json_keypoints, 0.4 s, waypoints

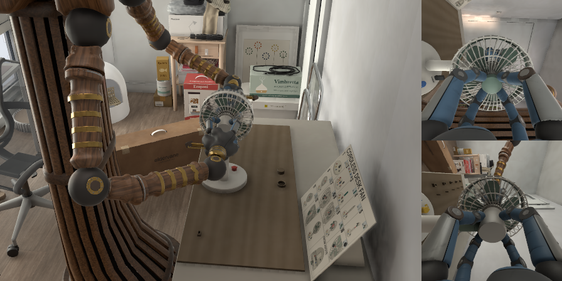R 454 20 1057, 4 100 -3, 72 -1 69, 50, tips 0 -33 177, 36 0 177, 0 36 177, -34 1 177. L 458 166 1056, -1 -100 2, 72 0 69, 40, tips 0 30 177, 30 0 177, 0 -30 177, -30 0 177. Base. Camera 552 -1442 1886, -9 85 -52, 99 10 0
{"right": {"points": [449.1, -100.1, 1060.3, 429.2, 20.2, 1033.0, 479.5, 19.3, 1081.2], "thumb": [0.0, -33.5, 176.9], "index": [35.5, 0.2, 176.8], "middle": [-0.3, 35.8, 176.8], "ring": [-33.8, 0.5, 177.2]}, "left": {"points": [459.8, 286.1, 1053.9, 479.8, 166.2, 1076.6, 436.5, 166.1, 1035.3], "thumb": [0.0, 29.7, 177.3], "index": [29.6, 0.3, 177.4], "middle": [-0.4, -29.9, 177.2], "ring": [-30.0, 0.1, 177.2]}, "base": [0.0, 0.0, 0.000]}

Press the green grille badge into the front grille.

{"right": {"points": [449.0, -96.0, 1059.4, 433.5, 24.1, 1037.3, 473.2, 23.6, 1075.6], "thumb": [0.0, -2.9, 159.0], "index": [-9.1, -0.1, 148.7], "middle": [-0.4, -9.4, 147.7], "ring": [12.0, -0.2, 147.9]}, "left": {"points": [459.1, 281.1, 1053.3, 473.0, 161.2, 1071.6, 440.4, 161.2, 1040.6], "thumb": [0.0, -1.4, 157.7], "index": [-15.1, 0.1, 145.9], "middle": [0.1, 14.6, 146.0], "ring": [13.8, -0.1, 146.7]}, "base": [0.1, 0.0, 0.000]}
